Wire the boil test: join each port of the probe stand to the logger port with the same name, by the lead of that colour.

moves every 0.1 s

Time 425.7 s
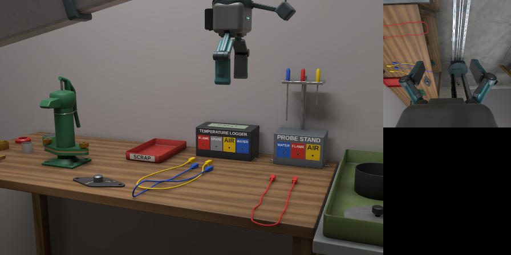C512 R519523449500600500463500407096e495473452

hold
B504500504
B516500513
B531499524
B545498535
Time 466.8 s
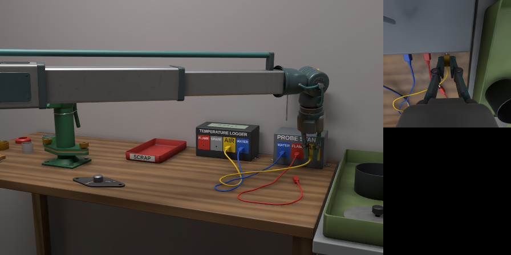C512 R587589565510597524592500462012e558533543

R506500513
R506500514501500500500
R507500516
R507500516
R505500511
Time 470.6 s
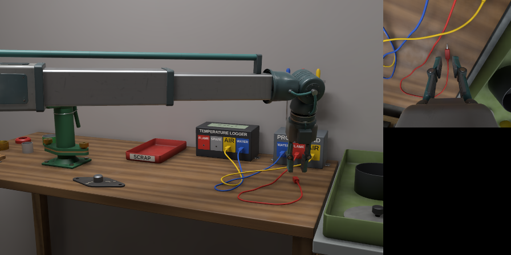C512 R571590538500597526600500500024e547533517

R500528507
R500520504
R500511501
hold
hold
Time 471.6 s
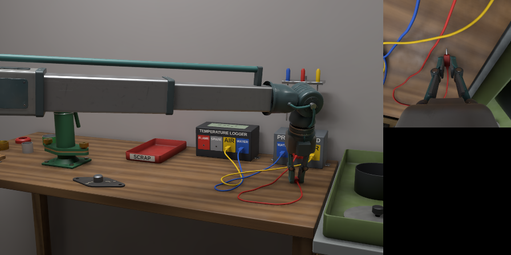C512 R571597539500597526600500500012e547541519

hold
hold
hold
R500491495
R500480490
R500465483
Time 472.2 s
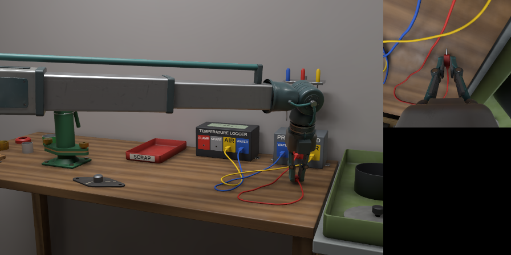C512 R571595538500597526600500500012e547538517

R497456481
R485458492500501500500
R471468509500502500500
R459482527500505500500
R453493537500508501500
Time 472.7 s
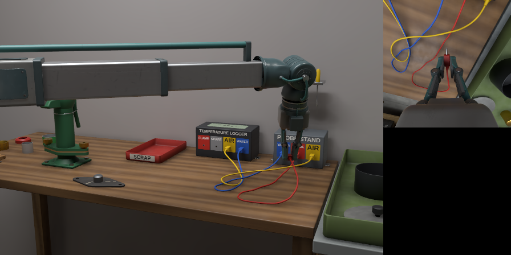C512 R563580537501597526600500497012e538525517

R451499542500509501500
R450501544500510500500
R450501544500510500500
R450501543500510500500
R450501543500510500500
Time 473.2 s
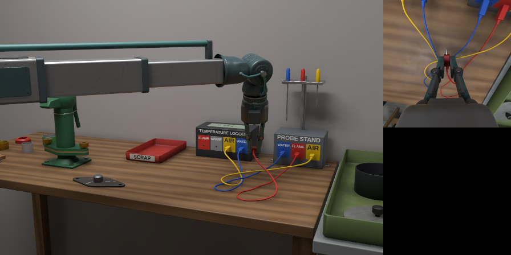C512 R542580556504597525599500483012e516525533

R450501544501510500500
R449501544501509500500
R450501544501509500500
R450501544500510501500
R451502544500510501500
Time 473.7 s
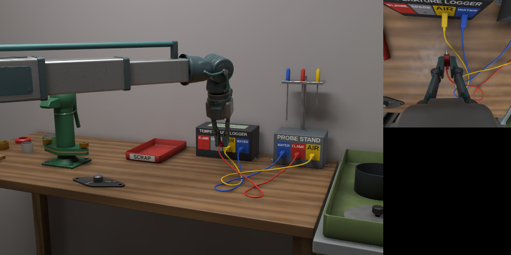C512 R520580575508597525595500469012e494525549

R453504544500508500500
R458508543500505500500
R472515540
R487521534
R498521525
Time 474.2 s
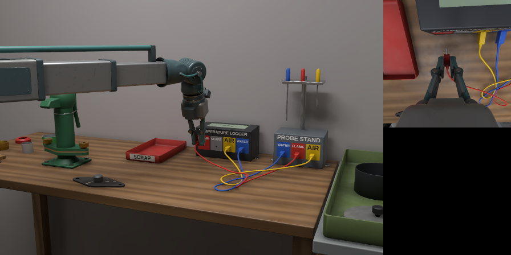C512 R505585593510597524592500461012e479529564

R502517516
R502510509
hold
hold
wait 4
R501499502
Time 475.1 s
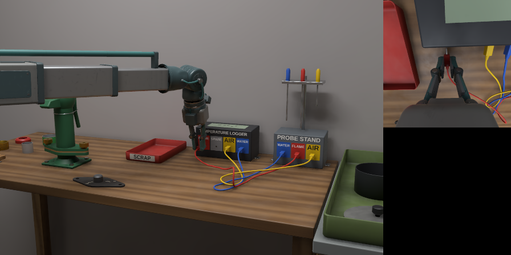C512 R506589597510597524592500462012e480533568

R502499504
R503499508
R505500511
R506500513
R506500515
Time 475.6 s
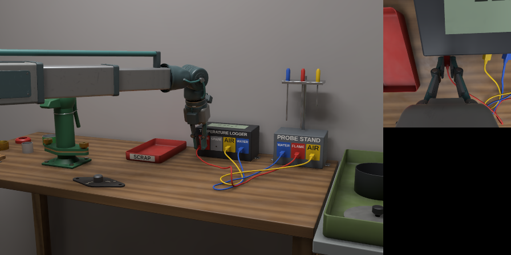C512 R507589600509597523592500462012e482533571

R506499516
R506499516
R505499512
R502499505
R500499500
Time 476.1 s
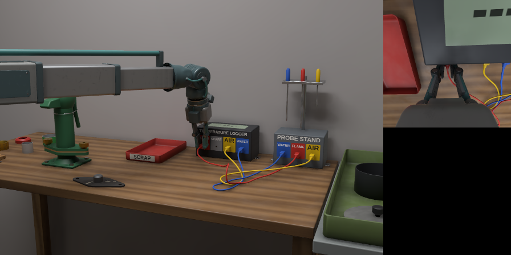C512 R508589602509597522592500461012e483533574

R499499497
R498499497
R498499497
hold
R498499498500500500500
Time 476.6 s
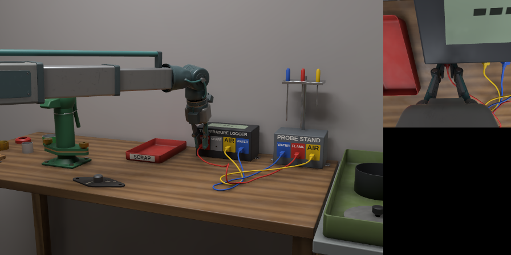C512 R508589602510597524592500461012e482533573

hold
hold
R500499500
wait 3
R500500499500500500512
hold
hold
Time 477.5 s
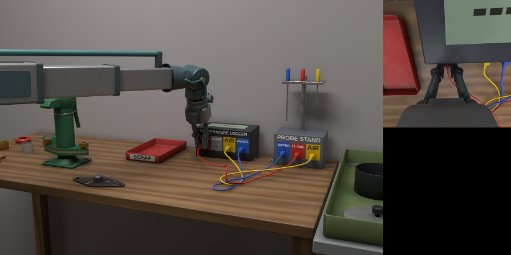C512 R508589602510597524592500461014e483533573

hold
hold
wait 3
R498491497
R496481493
R494469486
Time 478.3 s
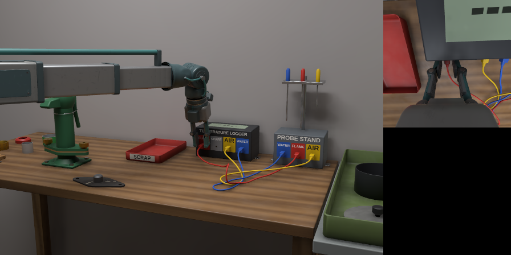C512 R507587601510597524592500461024e482531572

R492464481
R490461475
R487463470
R487467470
R488474472500500500536
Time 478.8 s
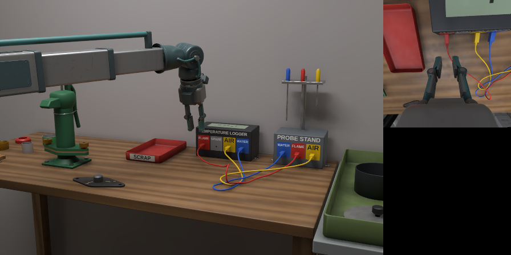C512 R503571590510597524592500461024e477517562

R491480478
R494486484
R497492491
hold
hold
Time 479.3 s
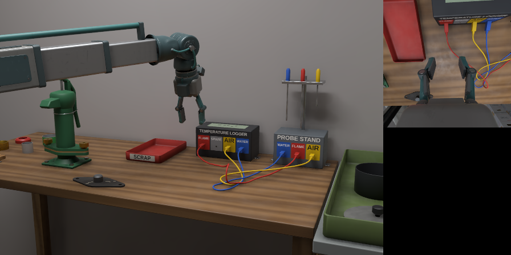C512 R500565584510597524592500461059e474512556

hold
hold
hold
hold
hold
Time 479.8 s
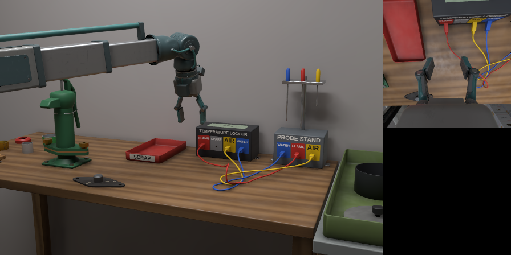C512 R500565584510597524592500461060e474512556

hold
hold
hold
hold
hold
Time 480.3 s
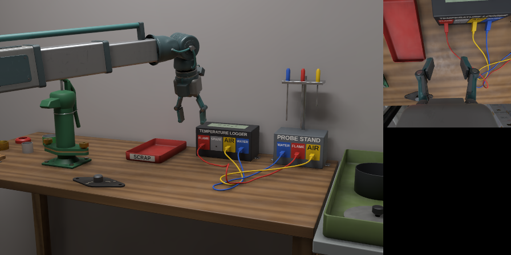C512 R500565584510597524592500461060e474512556

done
